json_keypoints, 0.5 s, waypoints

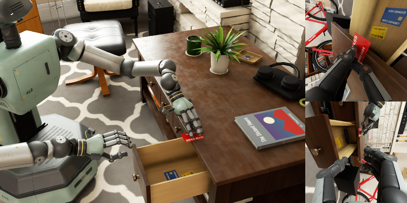R 605 -72 240, 67 67 -31, 22 22 95, 40, tips 0 -30 145, 23 28 147, 0 28 147, -23 28 147. L 775 180 192, 68 -41 -61, -52 31 -79, 0, tips 0 -24 136, 23 -6 155, 0 -33 157, -23 -8 155. Camera 1118 -748 1055, -40 70 -59, 88 48 -3
{"right": {"points": [523.7, -153.0, 277.2, 598.0, -78.9, 211.7, 611.1, -65.9, 268.7], "thumb": [0.0, -29.8, 145.0], "index": [23.0, 27.7, 146.6], "middle": [0.0, 27.8, 146.6], "ring": [-23.0, 27.8, 146.8]}, "left": {"points": [693.2, 228.5, 264.9, 769.8, 182.7, 184.1, 780.2, 176.4, 200.0], "thumb": [0.0, -24.1, 136.5], "index": [23.0, -6.3, 155.2], "middle": [0.0, -32.8, 156.7], "ring": [-23.0, -8.1, 155.0]}}

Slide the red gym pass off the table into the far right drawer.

{"right": {"points": [524.2, -152.6, 276.6, 598.5, -78.3, 211.4, 611.4, -65.4, 267.8], "thumb": [0.0, -29.2, 145.0], "index": [23.0, 27.6, 146.7], "middle": [0.0, 27.7, 146.7], "ring": [-23.0, 28.0, 146.8]}, "left": {"points": [693.4, 229.5, 261.8, 770.0, 184.0, 180.7, 780.4, 177.8, 196.5], "thumb": [0.0, -31.5, 129.7], "index": [23.0, -10.8, 153.3], "middle": [0.0, -15.5, 153.6], "ring": [-23.0, -7.3, 154.8]}}
